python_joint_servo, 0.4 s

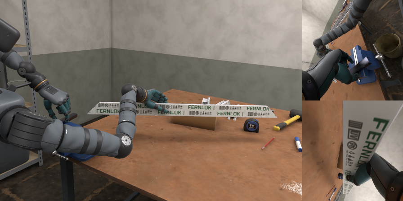R joints 62 28 -38 84 13 -69 -32, 664 -253 148, 54 -69 -49, 78 63 -3, 38, tips 14 17 124, 20 69 125, 4 70 125, -12 60 121, -28 65 110. L joints 165 28 -141 138 -39 12 161, 309 8 147, 23 0 -97, -22 97 -6, 24, tips 15 -20 124, 15 -74 125, 6 -44 74, -10 -40 66, -22 -39 60. Torso joints 599. Camera -286 -763 526, 81 50 -30, 53 -85 4
right.servo_j([1.087, 0.496, -0.662, 1.459, 0.231, -1.213, -0.566])
right.gripper.move(0.038)
right.move_thumb(0.014, 0.017, 0.124)
right.move_index(0.020, 0.069, 0.125)
right.move_middle(0.004, 0.070, 0.125)
right.move_ring(-0.012, 0.060, 0.121)
right.move_little(-0.028, 0.065, 0.110)
left.servo_j([2.884, 0.484, -2.467, 2.416, -0.688, 0.210, 2.804])
left.gripper.move(0.024)
left.move_thumb(0.015, -0.020, 0.124)
left.move_index(0.015, -0.074, 0.125)
left.move_middle(0.006, -0.044, 0.074)
left.move_ring(-0.010, -0.040, 0.066)
left.move_little(-0.022, -0.039, 0.060)
torso.move(0.599)

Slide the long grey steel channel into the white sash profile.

right.servo_j([1.083, 0.497, -0.668, 1.469, 0.212, -1.210, -0.566])
right.gripper.move(0.023)
right.move_thumb(0.012, 0.060, 0.109)
right.move_index(0.020, 0.044, 0.116)
right.move_middle(0.005, 0.053, 0.119)
right.move_ring(-0.012, 0.059, 0.121)
right.move_little(-0.027, 0.065, 0.110)
left.servo_j([2.878, 0.461, -2.485, 2.427, -0.694, 0.170, 2.805])
left.move_ring(-0.010, -0.040, 0.065)
left.move_little(-0.021, -0.039, 0.059)
